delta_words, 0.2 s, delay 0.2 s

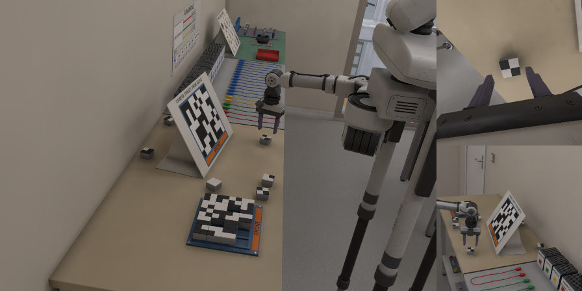R 267 745 1591, 0 100 -1, -87 1 49, 60. Base. Camera 818, 3 47 88, 100 -7 0

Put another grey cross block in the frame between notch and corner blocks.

R left 2 down 20 away 1 B500500500
